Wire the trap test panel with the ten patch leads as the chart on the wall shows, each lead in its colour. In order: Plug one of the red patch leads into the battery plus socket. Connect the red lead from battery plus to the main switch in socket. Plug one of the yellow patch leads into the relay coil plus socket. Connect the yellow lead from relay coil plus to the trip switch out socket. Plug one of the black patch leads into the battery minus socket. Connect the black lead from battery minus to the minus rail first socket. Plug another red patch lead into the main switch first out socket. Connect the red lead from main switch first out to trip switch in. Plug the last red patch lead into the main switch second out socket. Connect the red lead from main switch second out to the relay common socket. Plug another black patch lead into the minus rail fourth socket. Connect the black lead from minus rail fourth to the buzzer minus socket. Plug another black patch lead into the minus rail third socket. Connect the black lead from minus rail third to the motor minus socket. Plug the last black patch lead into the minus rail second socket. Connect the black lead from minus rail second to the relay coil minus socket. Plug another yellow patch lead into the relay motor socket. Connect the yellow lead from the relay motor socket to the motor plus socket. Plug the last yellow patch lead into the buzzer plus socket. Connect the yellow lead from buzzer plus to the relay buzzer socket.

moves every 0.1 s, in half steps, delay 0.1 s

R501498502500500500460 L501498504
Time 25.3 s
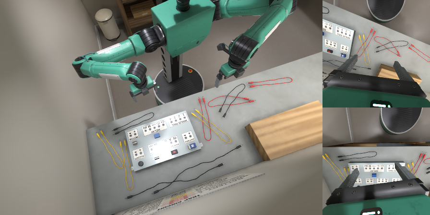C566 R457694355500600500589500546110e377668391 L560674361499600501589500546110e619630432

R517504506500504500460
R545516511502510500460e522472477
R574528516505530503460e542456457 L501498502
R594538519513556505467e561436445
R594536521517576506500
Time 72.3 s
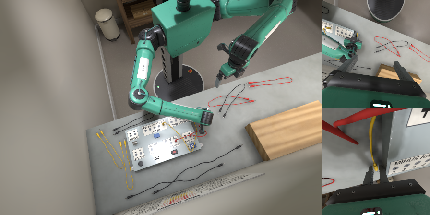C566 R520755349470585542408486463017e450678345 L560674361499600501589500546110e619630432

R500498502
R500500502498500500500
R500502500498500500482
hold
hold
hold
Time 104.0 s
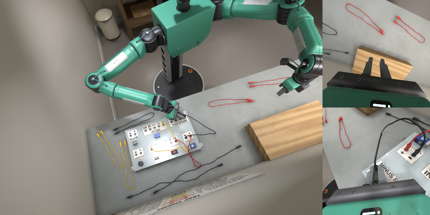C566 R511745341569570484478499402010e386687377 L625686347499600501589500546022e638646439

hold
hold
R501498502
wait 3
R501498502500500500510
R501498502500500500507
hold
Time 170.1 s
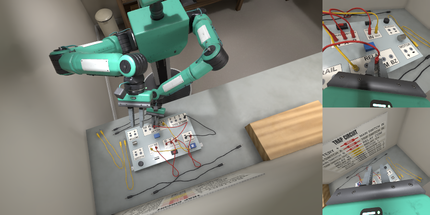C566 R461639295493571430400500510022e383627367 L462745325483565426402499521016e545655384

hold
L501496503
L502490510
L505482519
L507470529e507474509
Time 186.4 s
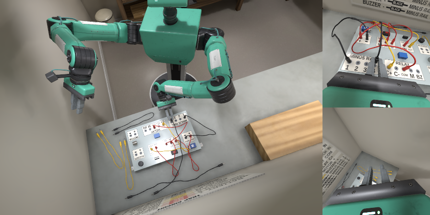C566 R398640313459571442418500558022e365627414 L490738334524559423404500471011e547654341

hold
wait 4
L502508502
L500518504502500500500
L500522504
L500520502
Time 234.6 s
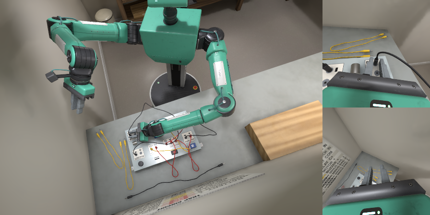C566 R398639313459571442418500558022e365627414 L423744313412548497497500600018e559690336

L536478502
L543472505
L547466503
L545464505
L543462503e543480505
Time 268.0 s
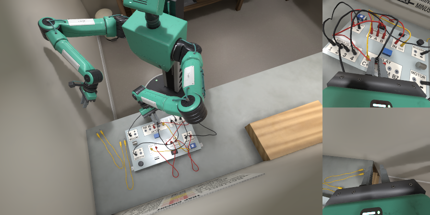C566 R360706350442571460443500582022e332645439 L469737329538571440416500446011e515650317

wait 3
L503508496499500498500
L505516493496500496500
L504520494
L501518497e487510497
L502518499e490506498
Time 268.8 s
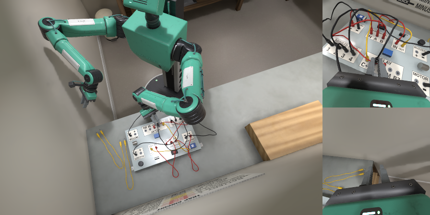C566 R360706350442571460443500582022e332645439 L469739328540569439416501446011e513652317

L503518501
L503518501
L500524500
L500522500
L500520500
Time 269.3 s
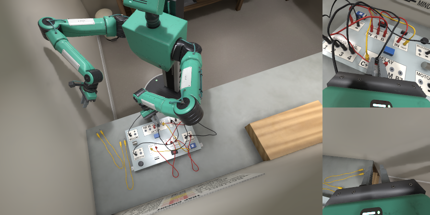C566 R361706350442571460443500582022e332645439 L469743328540568439416501446011e511654316

L500522500
L500524500
hold
hold
L500508500
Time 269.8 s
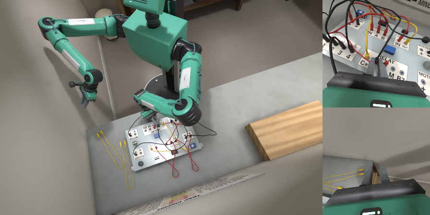C566 R361706350442571460443500582022e332645439 L469745328541567438416500446011e509656316

L500502500505502502510
L501500502504502503507
hold
hold
L500500500
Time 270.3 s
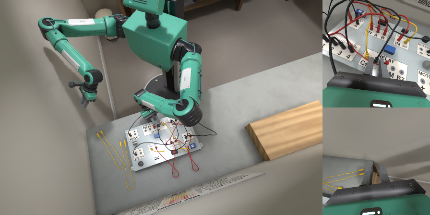C566 R360706350442571460443500582022e332645439 L469745328539568438416500447017e510655316

L500494500502500499500
L500488500
L503490501
hold
L500498500
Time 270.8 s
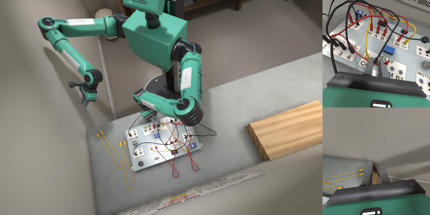C566 R360706350442571460443500582022e332645439 L469743328540569439416501446017e511654316

L500498500500500500483
hold
hold
hold
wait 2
L501502502496498500500
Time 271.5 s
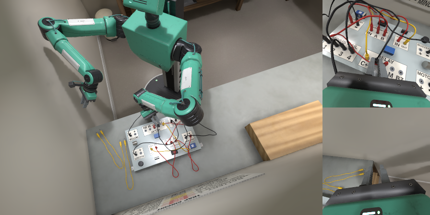C566 R360706350442571460443500582022e332645439 L469743328540569439416501446011e511654316

L501506502495498498500
L500510500
L500516500500500500500
hold
hold
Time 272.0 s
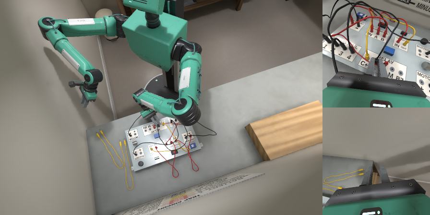C566 R361706350442571460443500582022e332645439 L469744328542565437416500445011e508655316

hold
hold
L501506502
L501498502
hold
L501496502
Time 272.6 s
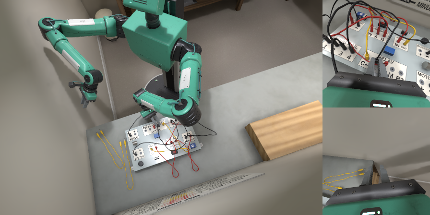C566 R360706350442571460443500582022e332645439 L469744328541567438416501446011e509655316

hold
hold
hold
L499496503498500501510
L499496503498500501507
hold
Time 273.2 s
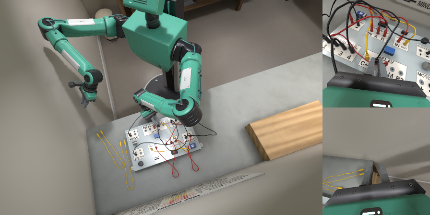C566 R360706350442571460443500582022e332645439 L469743328541567438416500446016e510655316

L500500500
L497496504
L495486512
L488472520e484482508
L483462529e479476511
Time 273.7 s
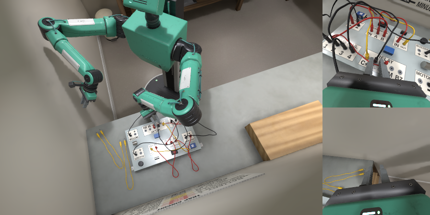C566 R361706350442571460443500582022e332645439 L468742329540567438416500446017e509654317

L482456531e479474513
L481454530e479468515
L480444523503500501500e485440528
L478424518507500501500e502420535
L471426504522500504503e537436524
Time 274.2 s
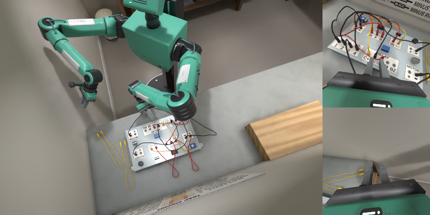C566 R360706350442571460443500582022e332645439 L463731336540567438416500446018e504644321

L455450482546502511500e571484498
L440474461560504517500e580524480
L430488450564506521500e561548474
L426496450565506523500e537558472
L422500452564506524500
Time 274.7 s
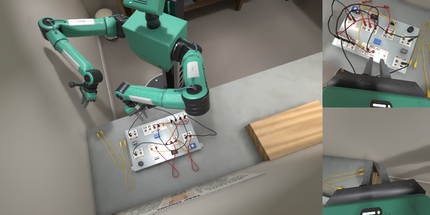C566 R361706350442571460443500582022e332645439 L450719330530590470414513451021e518641321

L422502452563508527500
L422502452561508527500
L421504450561508532500
L419504451559508533500
L423510454558506536500
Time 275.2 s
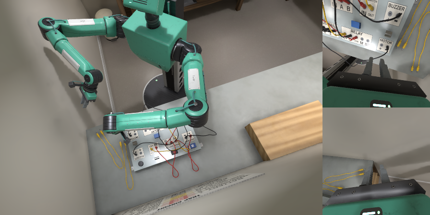C566 R360706350442571460443500582022e332645439 L428718317507597525407516465021e518658315

L425518457557504536500
L435536461549504531500
L444556465537504524500
L459572476522502516500
L475578486
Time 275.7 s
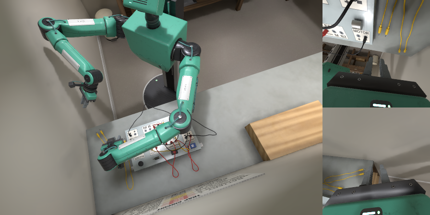C566 R361706350442571460443500582022e332645439 L410725305484574566403502474021e501680314

L488570495
L495554498500498500500
L497532499
L501516502
hold
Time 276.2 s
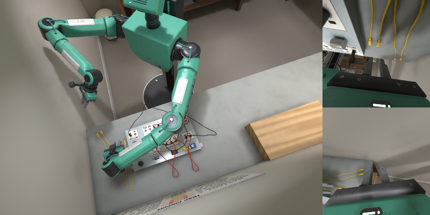C566 R361706350442571460443500582022e332645439 L406741302481570569404500474021e494690316

hold
hold
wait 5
L503498501
hold
hold
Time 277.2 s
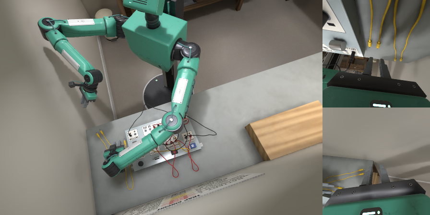C566 R360706350442571460443500582022e332645439 L406741302481570569404500474021e494690316

hold
L502520504
L500540504499496498500
L499548503
L501544502
L502534504498498501500
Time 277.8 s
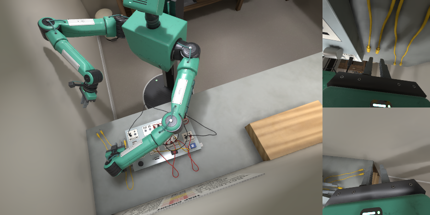C566 R360706350442571460443500582022e332645439 L406748302481570568404501472021e493693316

L502524504
L501516502
L501512502
hold
hold
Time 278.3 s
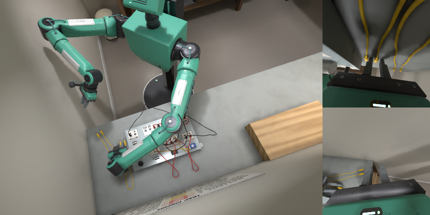C566 R360706350442571460443500582022e332645439 L405755302480571568404500471021e493697317

L501500502500500500479
hold
hold
hold
L504500503
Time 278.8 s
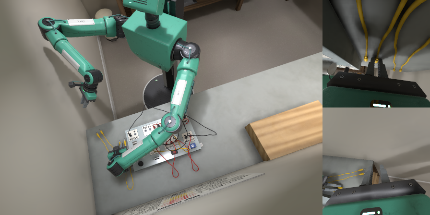C566 R360706350442571460443500582022e332645439 L405755302480571568404500471011e493697317

hold
hold
L504470504
L507438505
L510402506495500498500
L516388510490500494500
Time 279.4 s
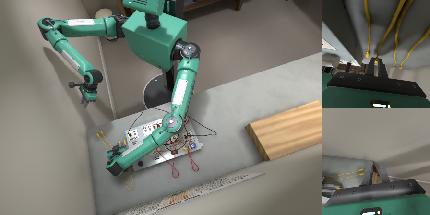C566 R360706350442571460443500582022e332645439 L406749302480571568404500471011e495694316

Re499502498 L526394512473498482500e529408492
L536414513456496471500
L550430519444496465500
L562442525439494464500
L573460530438492466500
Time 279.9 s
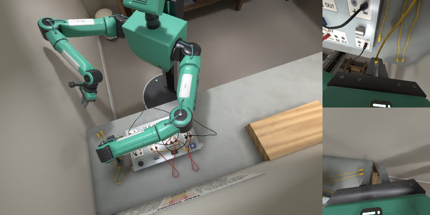C566 R360706350442571460443500582022e332645439 L414725305494590543406509467011e506669314

L580472534436492467500
L583486536435492470500
L583492536435494470500
L584500538435494473500
L580506538434492475500e480440528
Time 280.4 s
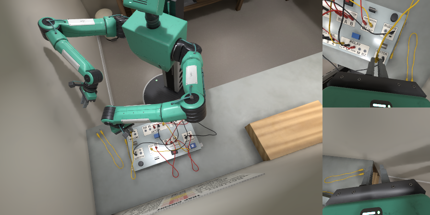C566 R361706350442571460443500582022e332645439 L435719314520597486412512454011e515646319

L571516534437494478500
L559524528445496481500
L545538522462496488500
L531548518481498494500
L521554514494500496500
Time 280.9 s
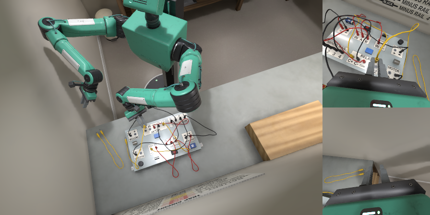C566 R360706350442571460443500582022e332645439 L452724321537573442416501447011e507637324

L513550509
L505540506
L502526504
L502514504
Le494500501
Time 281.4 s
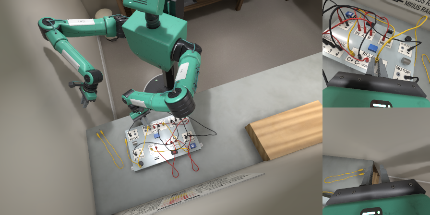C566 R360706350442571460443500582022e332645439 L455736323538570440416500446011e502643322

hold
hold
hold
hold
hold
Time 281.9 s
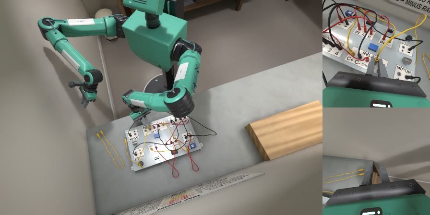C566 R360706350442571460443500582022e332645439 L455737323538571440416500447011e502643322

L503510501
L503522501
L503524501499500498500
L501522502
L501518502
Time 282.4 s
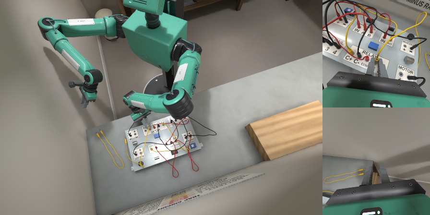C566 R360706350442571460443500582022e332645439 L455740323539570440416501447011e500646321

L501518502
L500520500501500502500
L500520500
L500520500
L502518499
